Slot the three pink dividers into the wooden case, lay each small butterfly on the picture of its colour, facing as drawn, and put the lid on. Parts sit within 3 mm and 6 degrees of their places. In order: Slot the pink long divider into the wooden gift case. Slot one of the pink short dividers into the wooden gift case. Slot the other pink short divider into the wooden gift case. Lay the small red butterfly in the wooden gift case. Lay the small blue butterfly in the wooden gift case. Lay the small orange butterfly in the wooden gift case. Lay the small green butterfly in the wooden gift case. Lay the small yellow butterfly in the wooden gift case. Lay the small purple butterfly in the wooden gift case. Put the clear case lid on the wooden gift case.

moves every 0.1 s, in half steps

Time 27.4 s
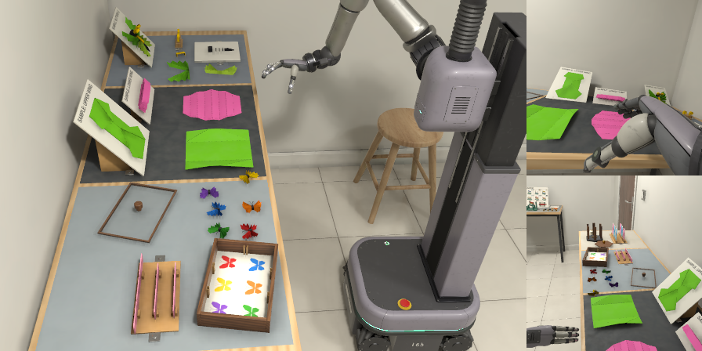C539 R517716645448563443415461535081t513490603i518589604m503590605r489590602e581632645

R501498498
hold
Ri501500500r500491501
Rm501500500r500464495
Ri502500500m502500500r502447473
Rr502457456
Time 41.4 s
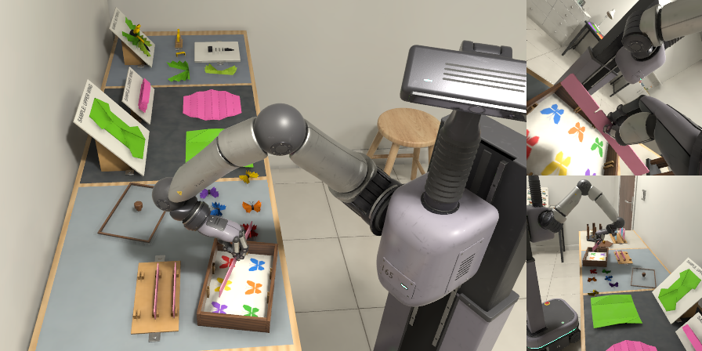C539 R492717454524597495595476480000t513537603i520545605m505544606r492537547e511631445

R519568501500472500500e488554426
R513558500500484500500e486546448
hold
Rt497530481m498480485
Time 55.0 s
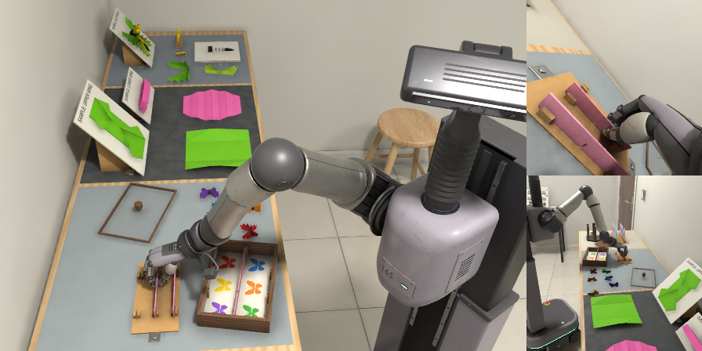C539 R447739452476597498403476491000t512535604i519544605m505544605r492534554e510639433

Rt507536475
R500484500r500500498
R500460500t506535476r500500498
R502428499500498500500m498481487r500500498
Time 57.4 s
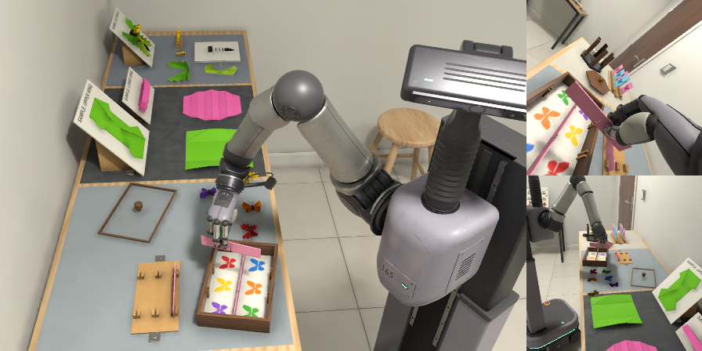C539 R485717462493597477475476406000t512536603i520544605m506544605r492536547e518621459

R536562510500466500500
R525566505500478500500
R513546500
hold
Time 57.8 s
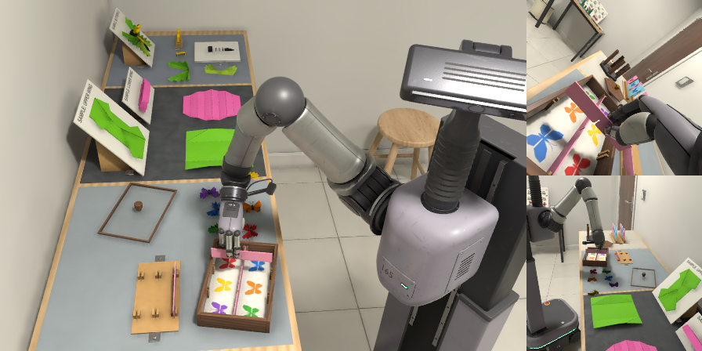C539 R490726463497597476490476404000t512536603i520544605m506544605r492536547e511627464

hold
hold
hold
hold
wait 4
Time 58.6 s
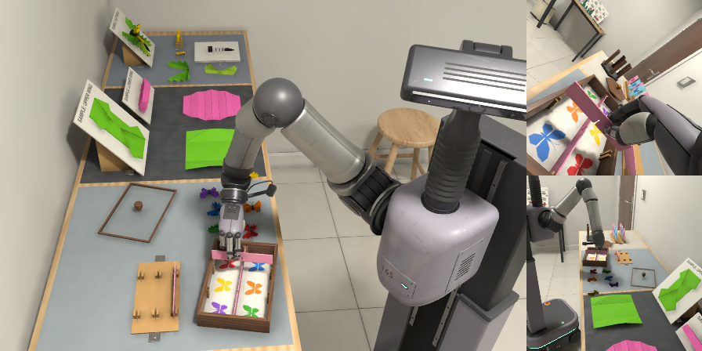C539 R490727463497597476490476403000t512536603i520544605m506544605r492536547e511627464

R503508495510500493500
R502516493519498488500
R502518493517498489500
R501514496
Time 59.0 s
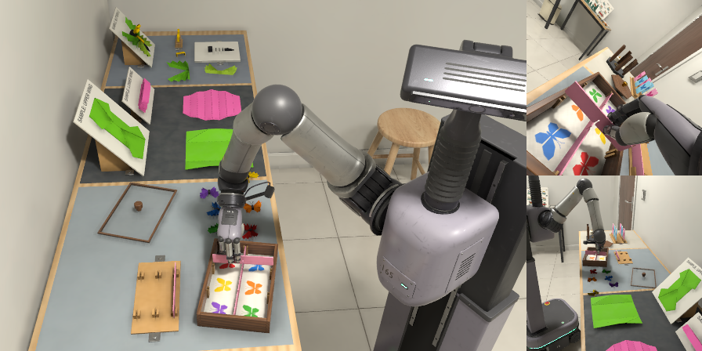C539 R490729462503599484490485402000t512536603i520544605m506544605r492536547e510628459

R499508498
R496502501
hold
R498498499
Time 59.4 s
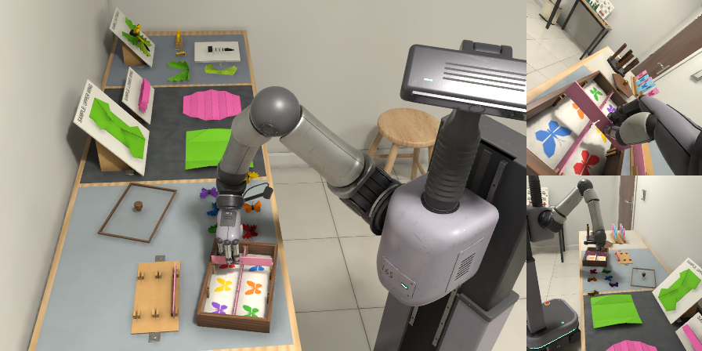C539 R489730463503599485490485402000t512536603i520544605m506544605r492536547e509629459

R499500498501500504500
R502502499502500506500
R502504499503500510500
R502504499501500510500
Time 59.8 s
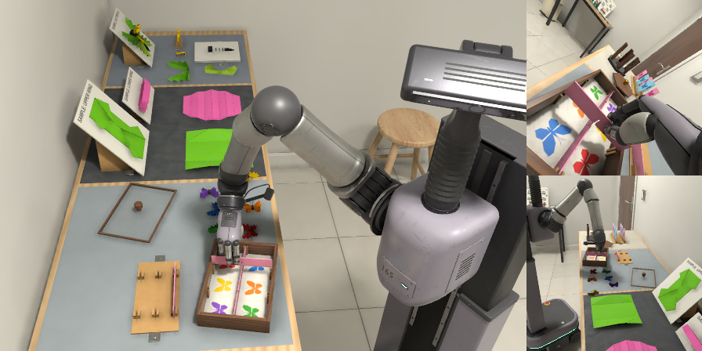C539 R489731463500599486490486402000t512536603i520544605m506544605r492536547e509629459

Rt505534477i495481490m498480487
R501502498
hold
hold
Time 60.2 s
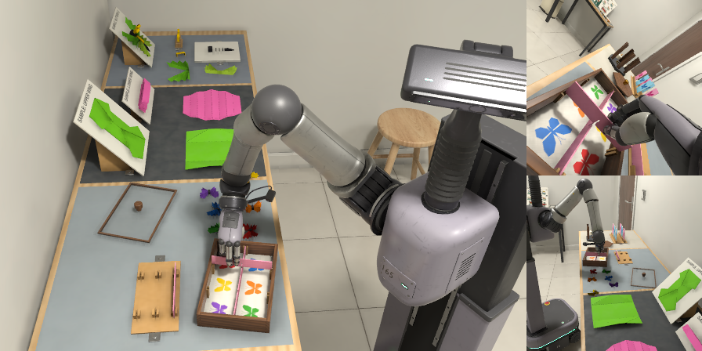C539 R490731462498599485490485402000t512536603i520544605m505544605r492536547e510629460

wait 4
R501502502
R501506502499498498500
R501512502
R500518500
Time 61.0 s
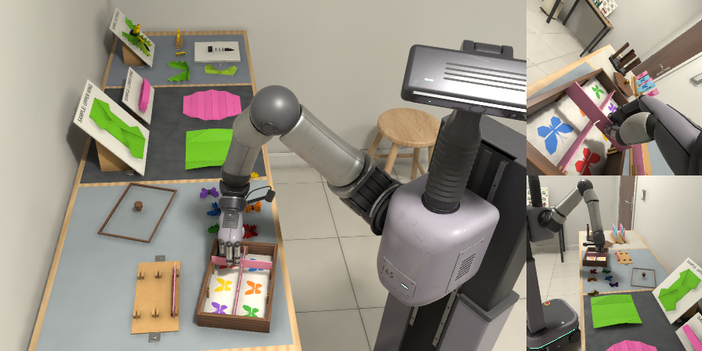C539 R490732463498599485491485402000t512536603i520544605m505544605r492536547e509630460

R502522499
R502526499
R502526499
R502522499
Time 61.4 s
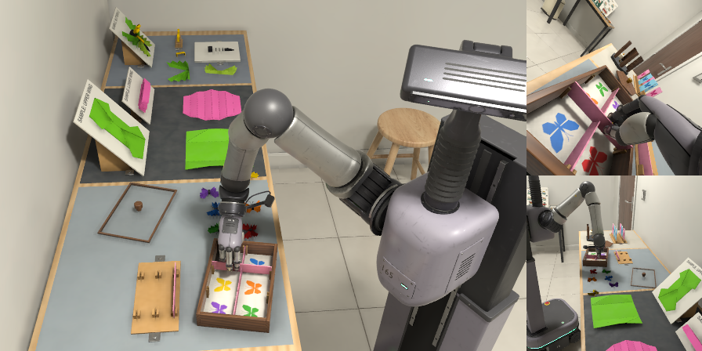C539 R490736463499599485491485402000t512536603i520544605m505544605r492536547e506632462

R502516499
R502512499
R502506499500500500500
hold
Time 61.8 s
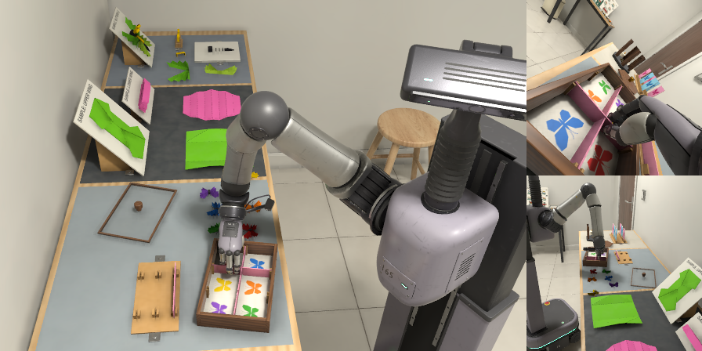C539 R490739463499599485491485402000t512536603i520544605m505544605r492536547e504634463

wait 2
Rt503527485i497485493m499484491
Rt501510496i499495498m500494497
Rt500499500i501501500m500501500
Rt501498500i501502500m500502500
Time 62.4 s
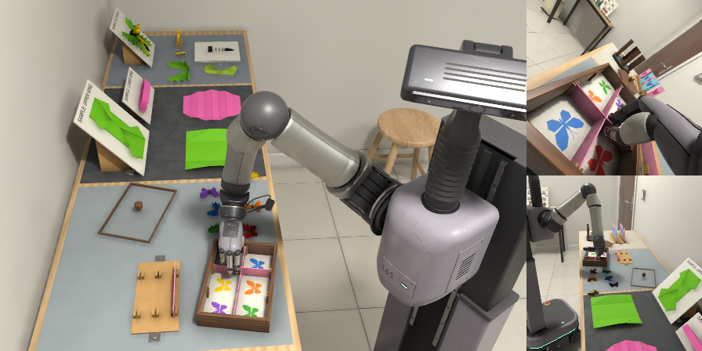C539 R490739463499599485491485402000t512535604i519545605m505545605r492536547e504634463

Rt500498500i500503500m500503500
Rt500497500i500504500m500504500
Rt500493500i501506500m500506500r500499504
Rt501494500
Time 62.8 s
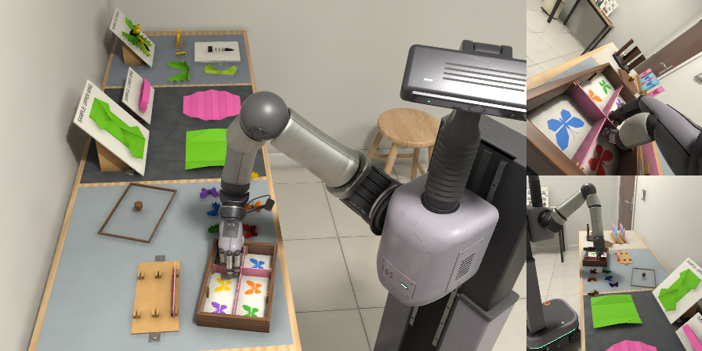C539 R490739463499599485491485402006t512531604i519550605m505550605r492536547e504634463

Rr500499504
Rr500499505
R499496498t500499501
R499480498r500499504
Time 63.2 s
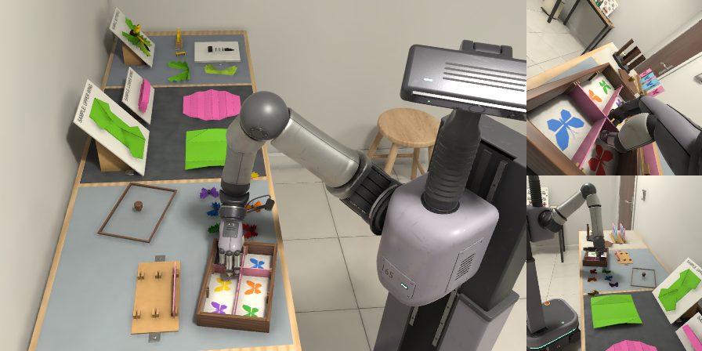C539 R490739463499599485491485402014t513526604i520553605m505553605r492534553e504634463

R499460498
R502438499
R504430499
R504446499
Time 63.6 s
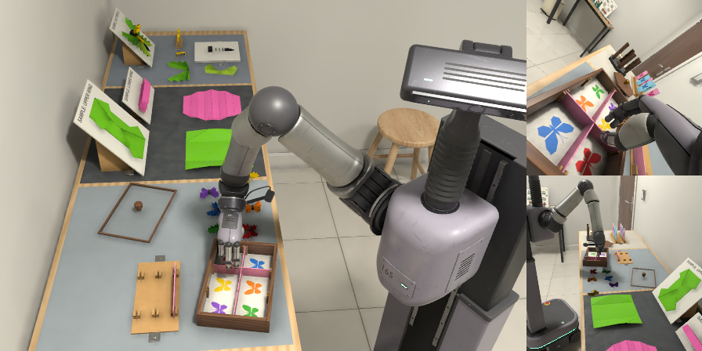C539 R490730463499599485491485402014t512526605i520553605m505553605r492534556e510629459

hold
hold
hold
hold
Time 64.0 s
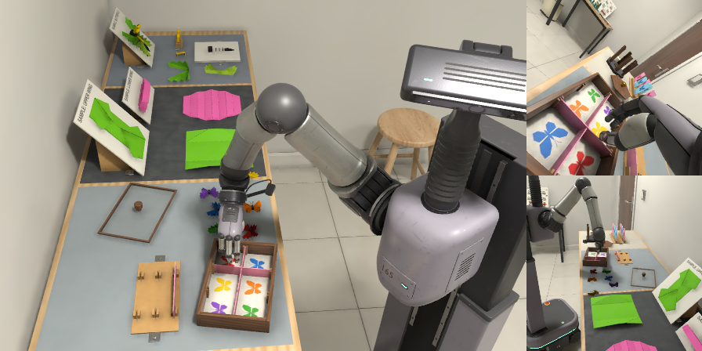C539 R490727463499599485491485402014t512526605i520553605m505553605r492534556e512627458

hold
R493484496501510502500
R483474493499522504500e524480497
R474474489500534508500e530478495
R471486488502540512500e528480496
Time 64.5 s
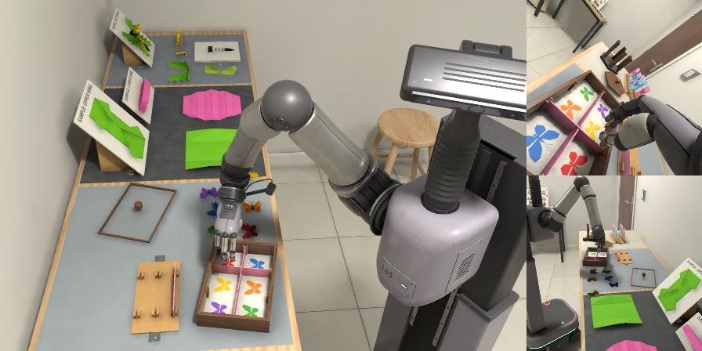C539 R487724462495599485482484403014t512526605i520553605m505553605r492534556e515624457

R469494488504542513500
R469498488505544515500
R469498488503544516500
R467500487500544515500
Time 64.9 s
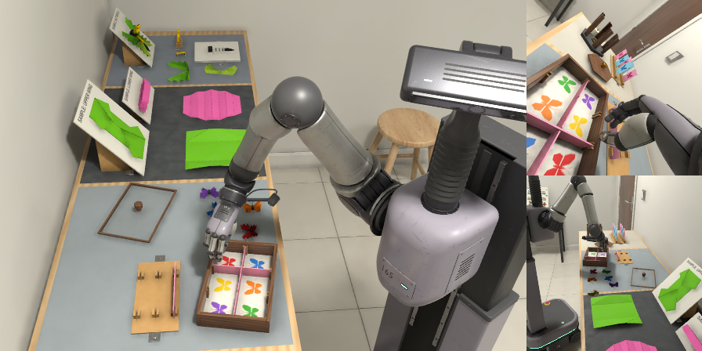C539 R481723460484598490459484410014t512526605i520553605m505553605r492534556e519622455

R467500487497546511500
R465500488496546507500
R465498488493546504500
R465498488490546503500
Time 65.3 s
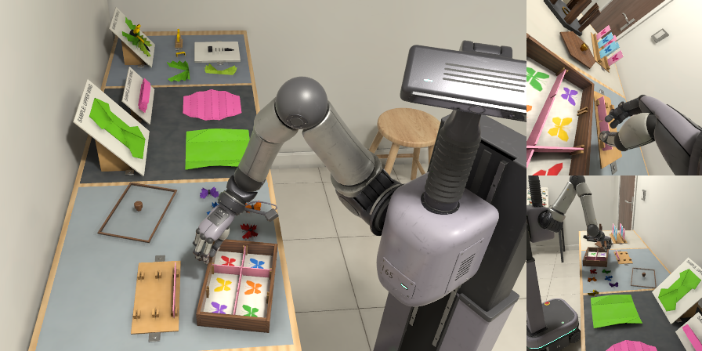C539 R475724458476597493437479425014t512526605i520553605m505553605r492534556e520621453

R463498488490546501500
R463498488490544501500
R462498486489544497500
R462498486489544497500
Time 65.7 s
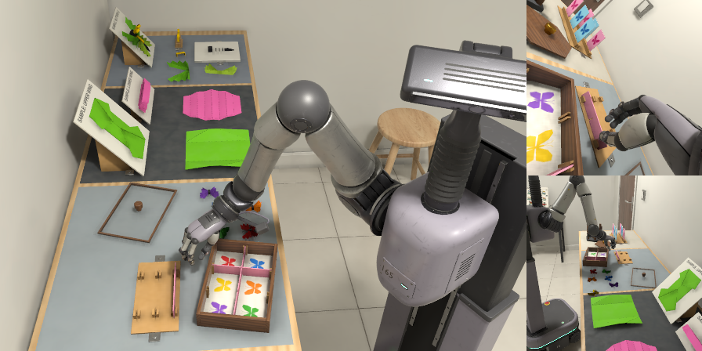C539 R468724456475597493420475445014t512526605i520553605m505553605r492534556e521622451

R461498487488546495500
R461500489490546495500
R462500486493546496500
R464504486495544497500
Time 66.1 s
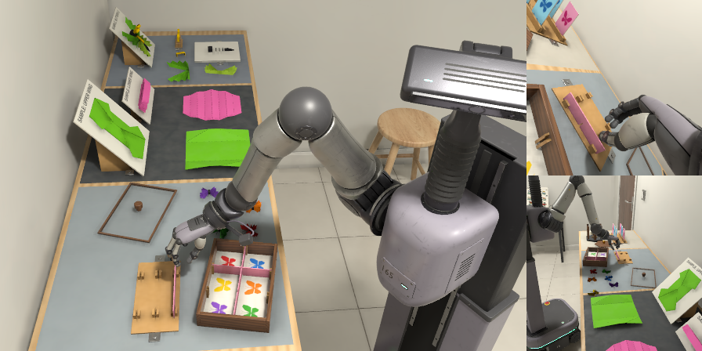C539 R461724455476597494408476471014t512526605i520553605m505553605r492534556e522623446

R469522486498538499500
R476542490500530500500
R486540494500520500500
hold
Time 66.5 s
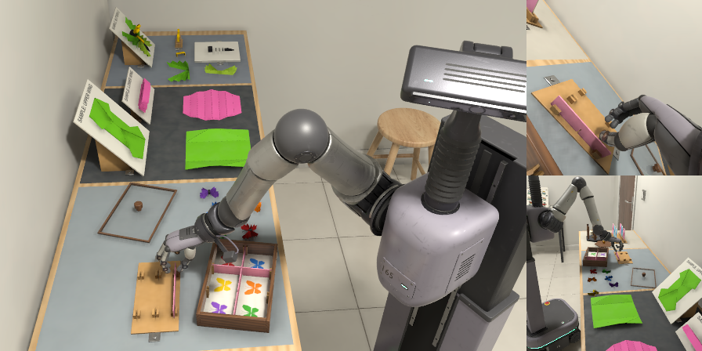C539 R457729453476597498403476489014t512526605i520553605m505553605r492534556e519628437

hold
hold
hold
hold
hold
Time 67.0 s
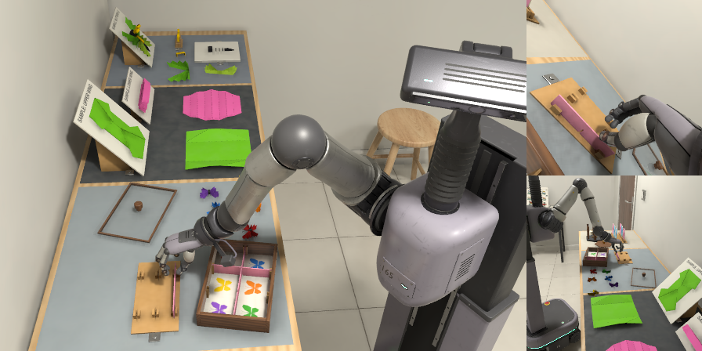C539 R456730453476597498403476491014t512526605i520553605m505553605r492534556e519629436

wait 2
R504518499
R504536499501498502500
R503550497
R501546498
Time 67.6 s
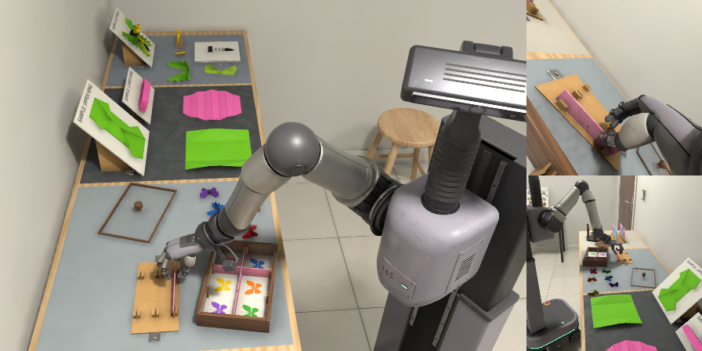C539 R457735453476597498404476490014t512526605i520553605m505553605r492534556e515633434

R501530498
R502514499
hold
hold
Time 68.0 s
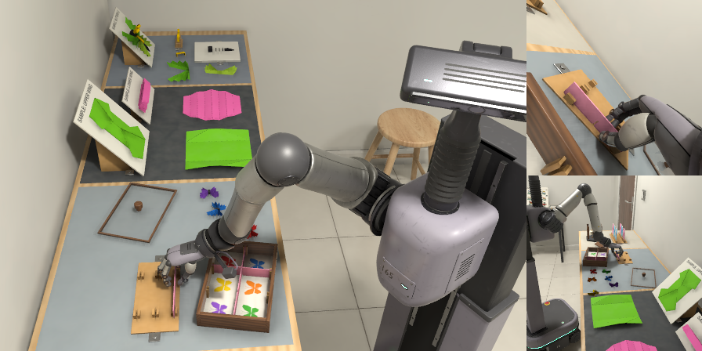C539 R457739453475597498404475490014t512526605i520553605m505553605r492534556e513637433

hold
Rt500506500i500495500m500495500
hold
Rt500506500i500495500m500495500
Rt500506500i500494500m500494500
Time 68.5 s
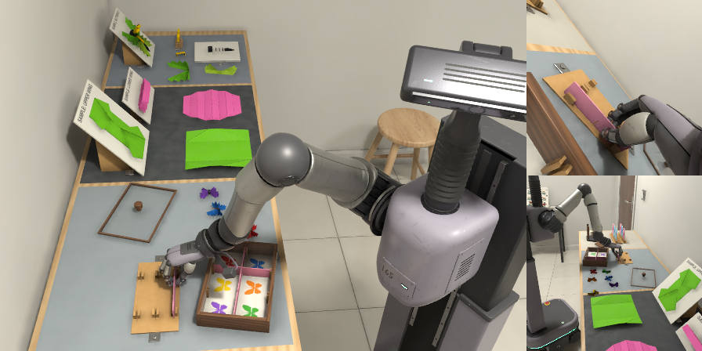C539 R457739453475597498404475490003t513532605i520548606m505548606r492534556e512637433

Rt500506500i500494500m500495500
Rt500503499i500496499m500498499
R502486499t502517492i498493496m499493495r500500499
R502462499t505532482i496487493m499487491r500500497
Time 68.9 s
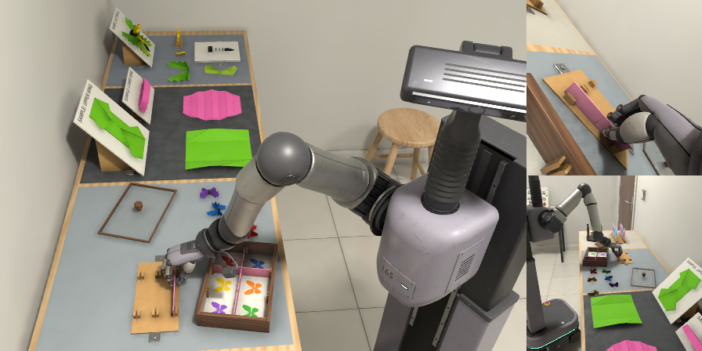C539 R457738453476597498404476490000t512535605i520544605m505545605r492534555e513637433

R504430499500498500500t507540472i495482489m499482488
R506400498500496500500t507537474
R513394496500486500500i495481490r500500498
R524404495500474500500t506536475i496480489r500500498e571422571
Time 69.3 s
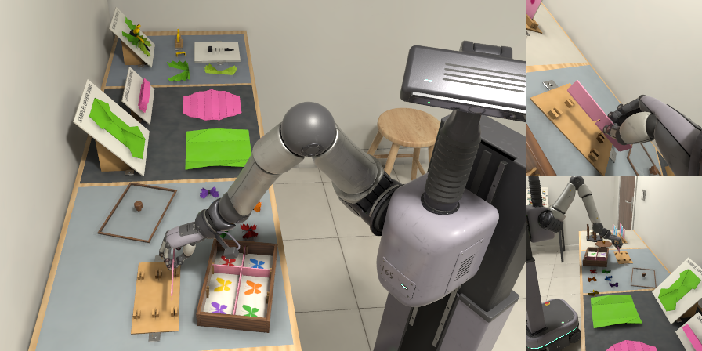C539 R458723452476597497404475486000t513537604i520545605m504545605r492534552e523625439

R534432494500462500500r500500498e551440581
R538462493500454500500e529460575
R539484492500452500500m499482488r500500498e511482551
R539496490500450500500e499496519
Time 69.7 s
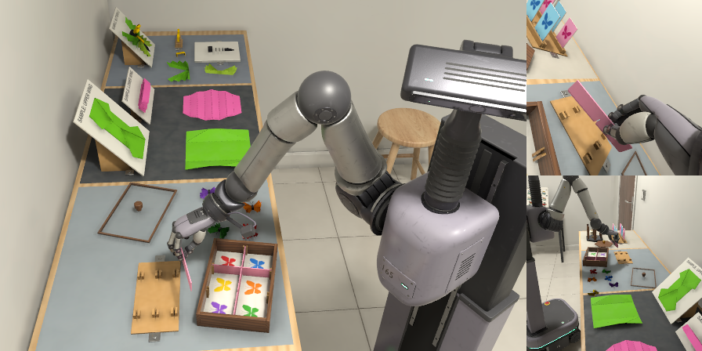C539 R464716451477597491411475461000t512537604i519545605m505545605r492534550e529617451

R539500490500452500500e493506492
R539500490499452498500t506535476r500501498e489510483
R541500490501452498500e488508493
R539498490501450498500e488502510
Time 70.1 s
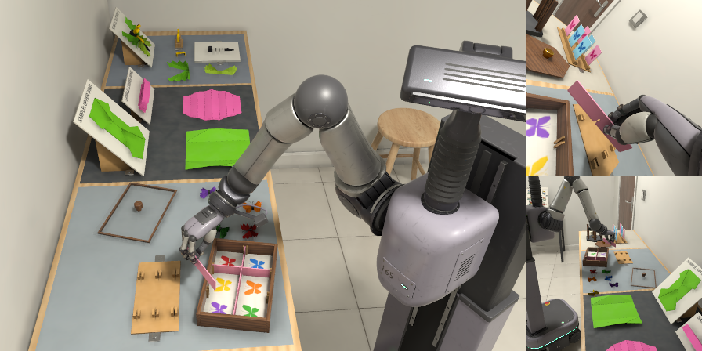C539 R470716450481597485426476438000t512537604i519545605m505545604r492535548e528618449

R539500490500450500500e487500520
R539500490500450500500i496480489r500501499
R539500490500452500500
R539498490500452500500
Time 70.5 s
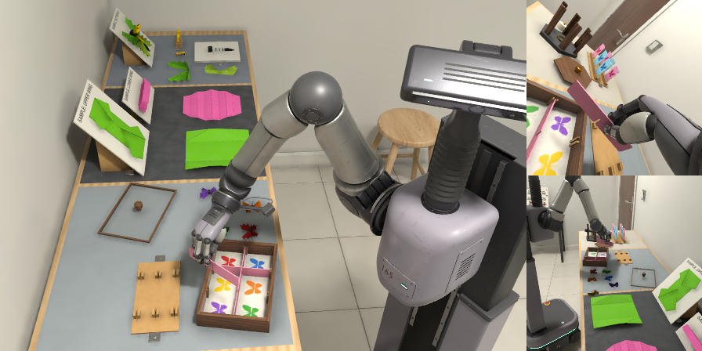C539 R477716448486597480447476419000t513537604i520545605m505545605r492535547e526618453

R539498490500452500500
R539500490500452500500
R536504489500452500500
R538512489499452498500
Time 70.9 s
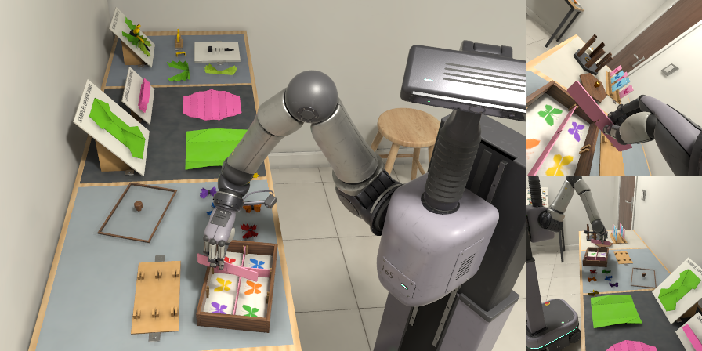C539 R484716446492597477472476407000t513537604i520545605m505545605r492536547e524619455

R534532490499456498500
R527562492502466499500
R518568497502478499500
R510546497
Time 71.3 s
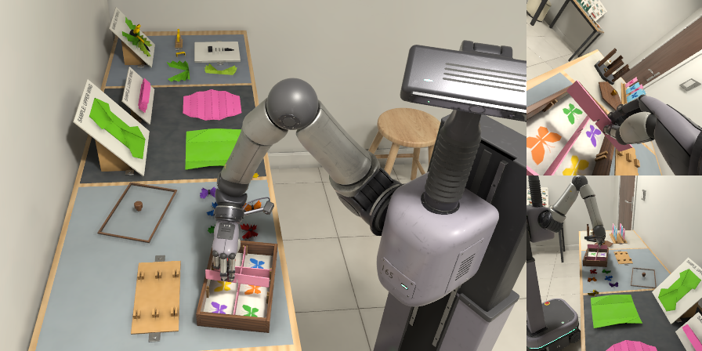C539 R488726446497597476490476403000t513537604i520545605m505545605r492536547e517623456

R504520499500496500500
hold
hold
R502498499
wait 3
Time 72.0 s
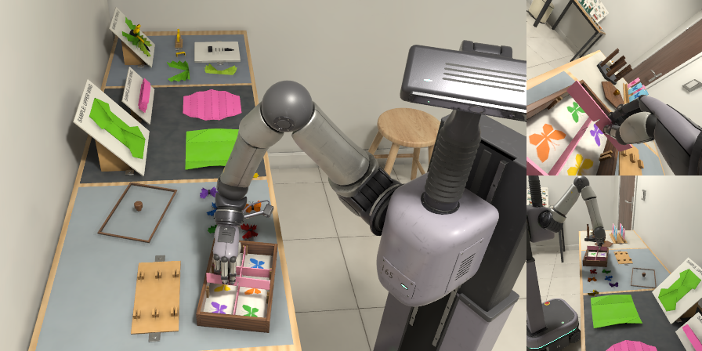C539 R488727445497597476491476403000t513537604i520545605m505545605r492536547e514625457

hold
R501508498503496495500
R501516498507492488500
R501518498
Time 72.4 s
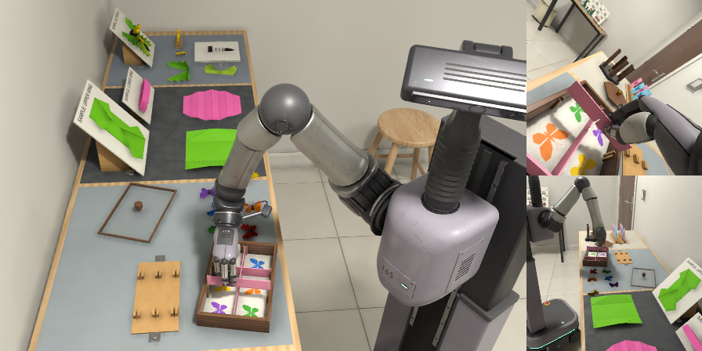C539 R488729445502598478492478403000t513537604i520545605m505545605r492536547e513626456

R499514498
R498506501
R498502501
R496500501
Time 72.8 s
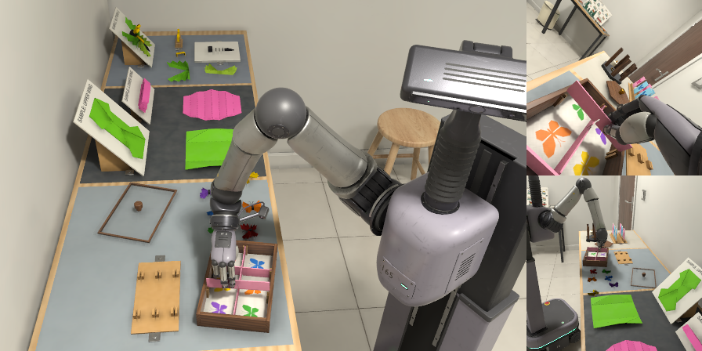C539 R488730446504598479493479402000t513537604i520545605m505545605r492536547e512628455

R498500499
R499500498501500504500
R501502498502500506500
R504504499501500510500
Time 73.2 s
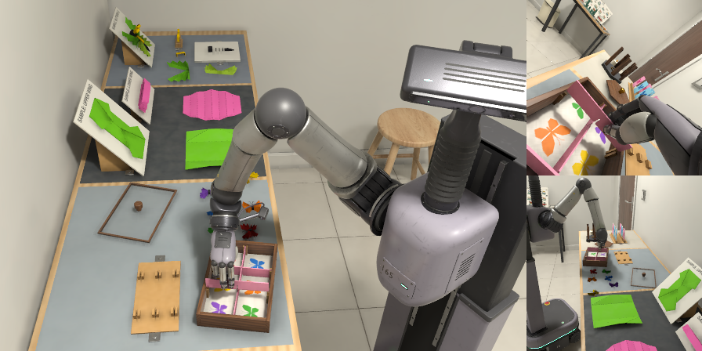C539 R487731445502598480493480402000t513537604i520545605m505545604r492536547e512628455

R504504499501500510500
hold
Rt505535477r499501500
hold
hold
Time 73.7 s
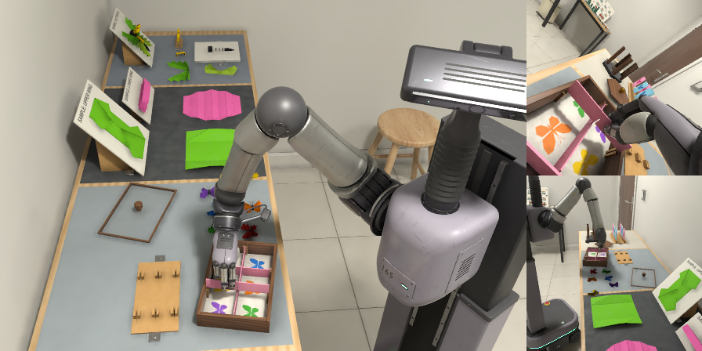C539 R488731446498598480494480402000t513537604i520545605m505545605r491536547e512627456

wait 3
R502504499
R502508499499498498500
R500514500
R500518500
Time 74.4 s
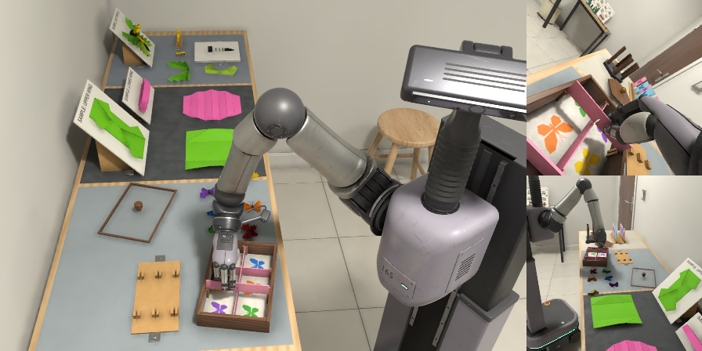C539 R488732446499598480494480402000t512537604i520545605m505545604r491536547e511628456

R502522499
R502526499
R502526499e482516516
R502522499e484516515
